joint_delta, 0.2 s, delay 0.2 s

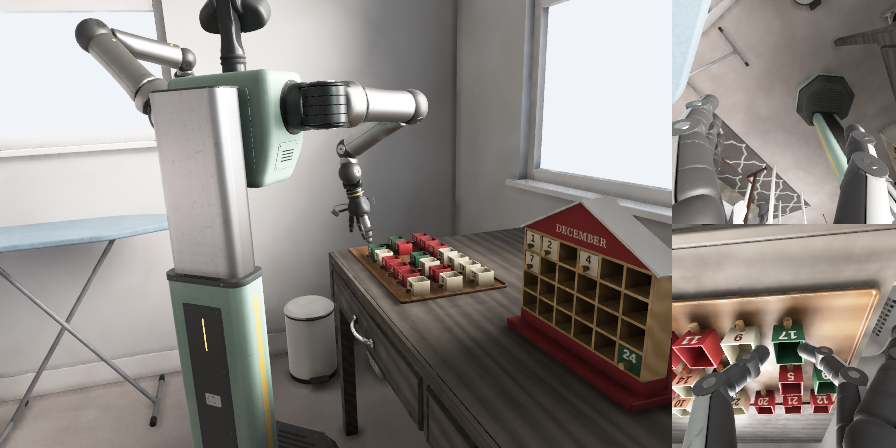R joints 90 26 -117 103 -72 -15 129, 490 -170 864, 11 -18 -98, 78 62 -2, 29, tips 0 -25 145, 23 102 129, 0 22 146, -23 102 129. L joints 8 132 0 125 -70 39 -141, 360 432 1196, 0 0 -100, 0 -100 0, 126, tips 0 76 145, 23 -74 147, 0 -74 147, -23 -74 147. Torso joints 796. Base. Camera -964 -727 1303, 88 41 -24, 41 -91 -5

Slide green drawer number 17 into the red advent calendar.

R481491497476515489487501t500499500i500500500m500500500r500500500 L501500499500500500500500 B500500500
